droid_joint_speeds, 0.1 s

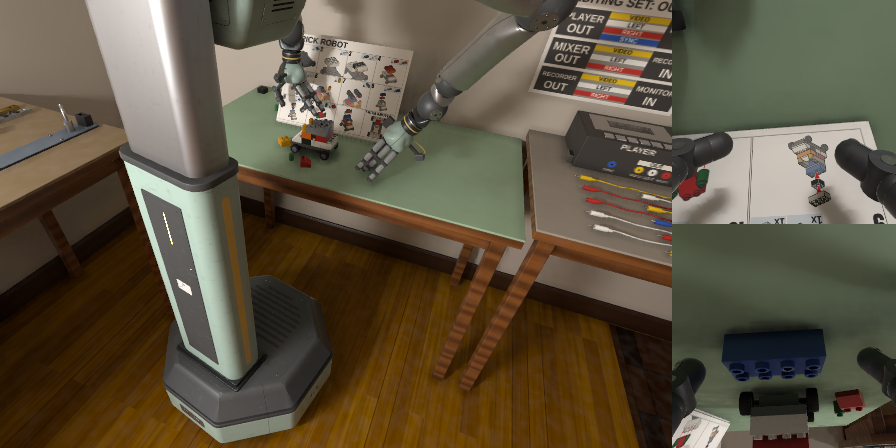R joints 73 54 -123 99 -26 15 -60, 397 -186 768, -10 58 -81, -98 -18 -1, 95, tips 0 -59 145, 23 101 131, 0 53 147, -23 101 130. L joints 77 34 -107 101 -68 -15 69, 461 157 817, 0 0 -100, -4 100 0, 60, tips 0 40 137, 23 -103 129, 0 -38 139, -23 -102 129. Torso joints 797. Base. Camera -510 -574 1299, 68 37 -63, 52 -85 7

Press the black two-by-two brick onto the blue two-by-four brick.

[0.00, 0.00, 0.00, 0.00, 0.00, 0.00, 0.00, 0.26, 0.000, 0.000, 0.000, 0.000, 0.000, 0.000, 0.000, 0.000, 0.000, 0.000, 0.000, 0.000, 0.00, 0.00, 0.00, 0.00, 0.00, 0.00, 0.00, 0.53, 0.000, 0.000, 0.000, 0.000, 0.000, 0.000, 0.000, 0.000, 0.000, 0.000, 0.000, 0.000, 0.000, 0.000, 0.000, 0.00]
